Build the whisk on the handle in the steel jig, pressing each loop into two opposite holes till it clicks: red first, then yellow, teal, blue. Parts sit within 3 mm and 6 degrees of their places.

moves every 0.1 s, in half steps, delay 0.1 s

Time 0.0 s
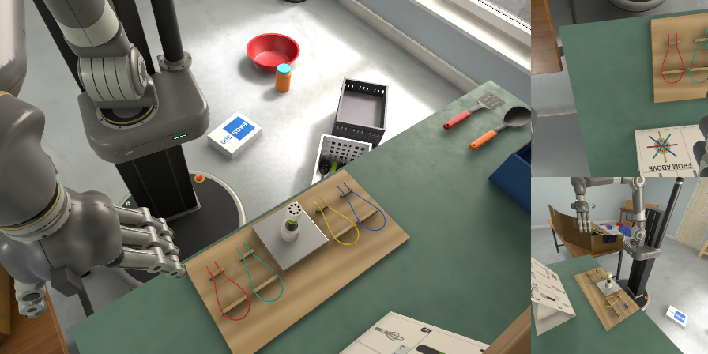C556 R446619289500600500591500542152t500408676i530590678m500590678r470590678e420538383

hold
E500509
E499527
E498544
E498545
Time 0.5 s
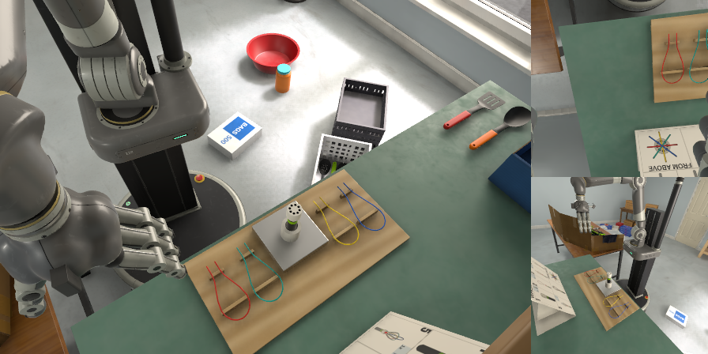C556 R446619289500600500591500542152t500408676i530590678m500590678r470590678e420538383

hold
hold
hold
hold
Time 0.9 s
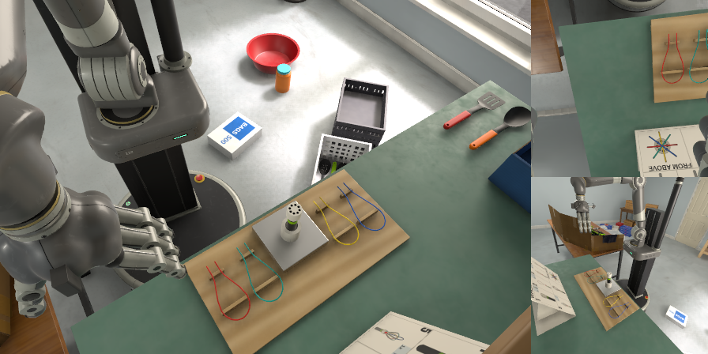C556 R446619289500600500591500542152t500408676i530590678m500590678r470590678e420538383

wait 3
B498500502
B489500508
B474500519
B461499529
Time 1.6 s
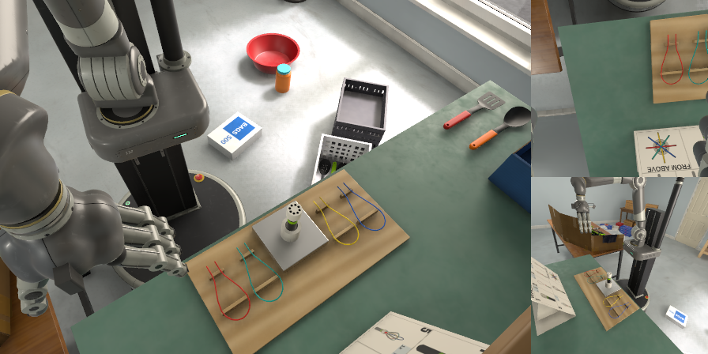C556 R448620294500600501589500545152t500408676i530590678m500590678r470590678e419538388

R499496507 B451498537
B445498541
B443498541
B446498540
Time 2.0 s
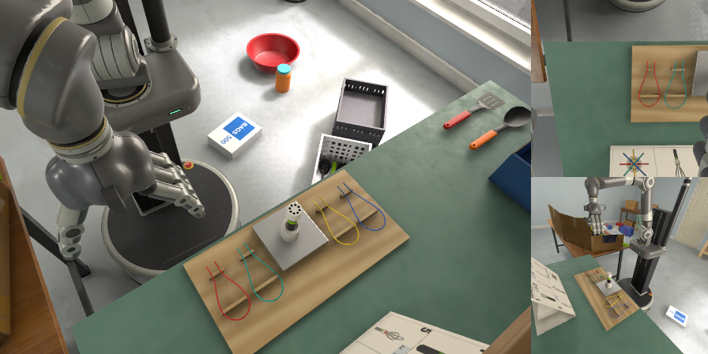C556 R452619321500600500583500555152t500408676i530590678m500590678r470590678e412538410

B453498535
B464499526
B477500515
R500502494
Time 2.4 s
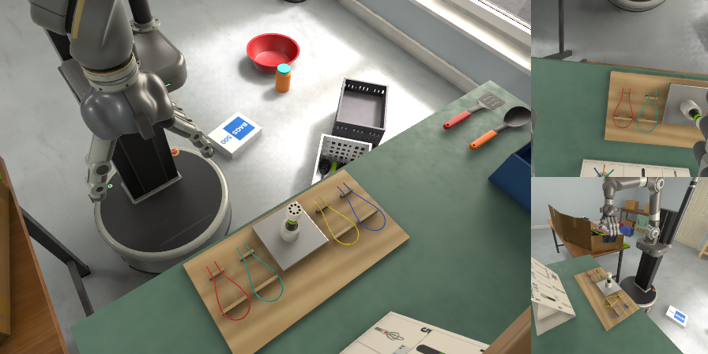C556 R452619339500600500579500562152t500408676i530590678m500590678r470590678e405538425

hold
R502502496
hold
hold
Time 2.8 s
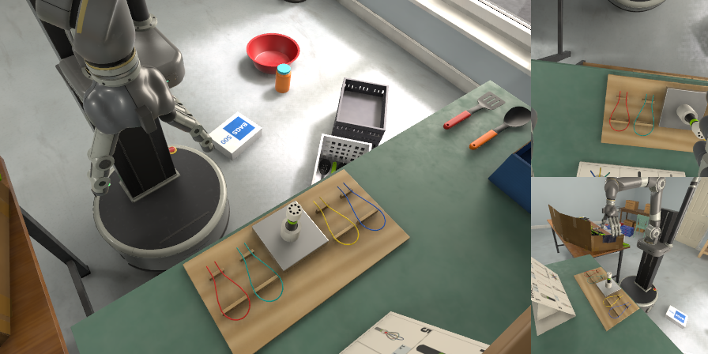C556 R452620339500600500578500562152t500408676i530590678m500590678r470590678e405538425

hold
hold
Rr500503499
Rr500513494
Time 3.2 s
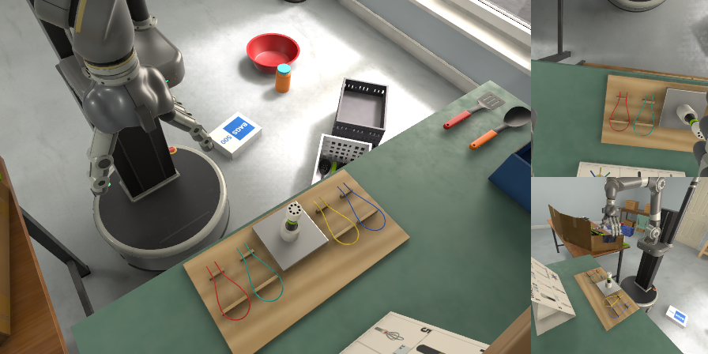C556 R452619339500600500578500562152t500408676i530590678m500590678r470590678e405538425

Rr500520490
Rr500528483
Rr500522485
Rr500512491
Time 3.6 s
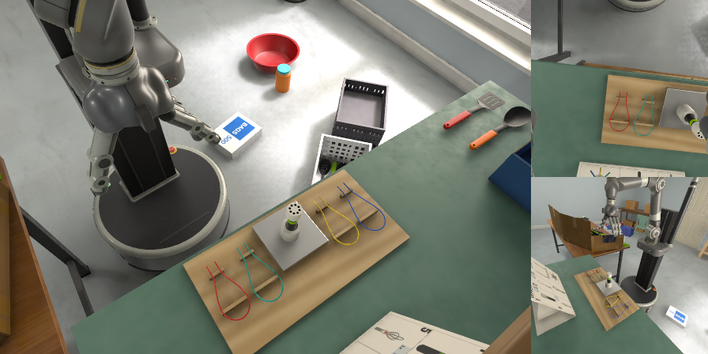C556 R452619339500600500578500562152t500407676i530590678m500590678r470619662e405538425

Rr500506495
Rr500503497
Rt500501500i500499500m500499500
R505504496500504500500t500509500i500491500m500491500r500502498
R511510488500510500500t500512500i500488500m500488500
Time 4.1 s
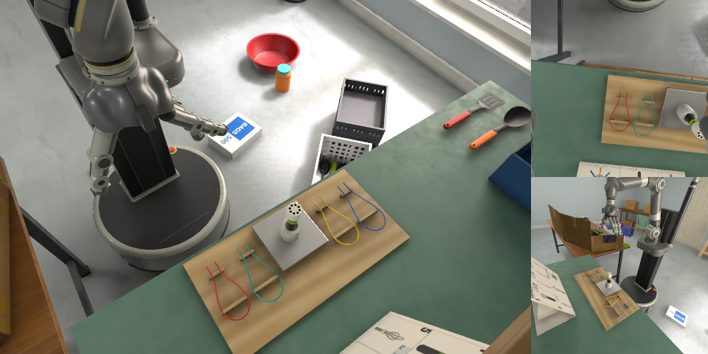C556 R452620339500600500579500562152t500408676i530589678m500589678r470622660e405538425

R519516482500524500500t500511499i500489499m500489499
R522520479500544500500t500509499i500490499m500490499
R522522479499560498500t500507500i500489500m500489500
R522522479497570500500t500507500i500488500m500488500
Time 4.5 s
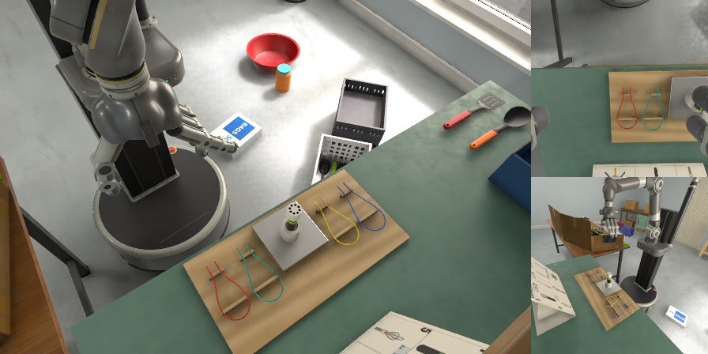C556 R457624335500600500594500533126t500423676i530572678m500572678r470622660e408540419

R519522479497576500500t500507500i500488500m500488500
R519524479499578498500t500507500i500488500m500488500
R519524482497576497500t500508500i500488500m500488500
R519526482497576500500t500508499i500488500m500488500
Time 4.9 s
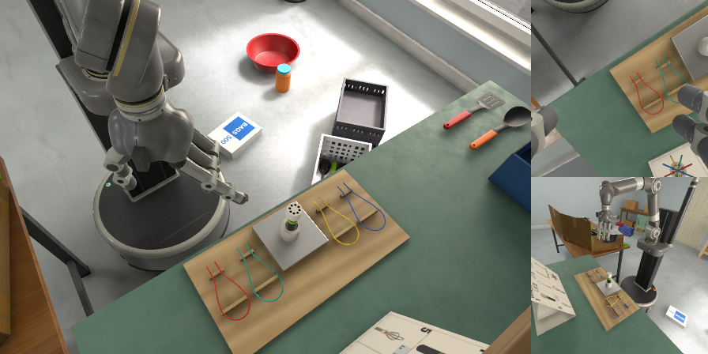C556 R461629330500600499598500481106t500429676i530559678m500559678r470622660e412542415

R519526482497576500500t500509499i500488500m500488500
R519528482499576498500t500510500i500488500m500488500
R517528483497578497500t500510500i500488500m500488500
R517530483496578498500t500511500i500495500m500495500
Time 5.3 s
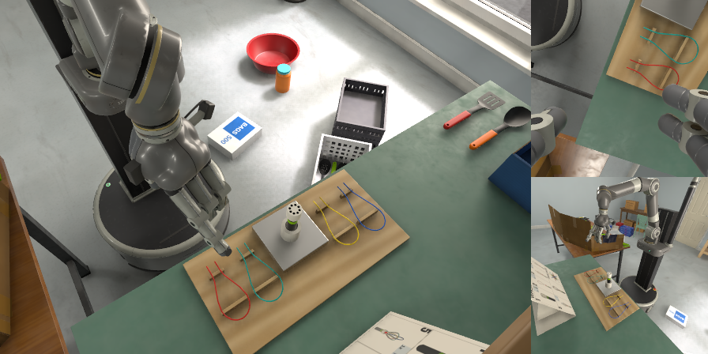C556 R465635326499600498571500429082t500439676i530545678m500545678r470622660e417545410

R518532485497576500500t500511500i500495500m500495500
R517534483499576498500t500512500i500497500m500497500
R516534484499576498500t500512500
R514536486499576498500t500501500
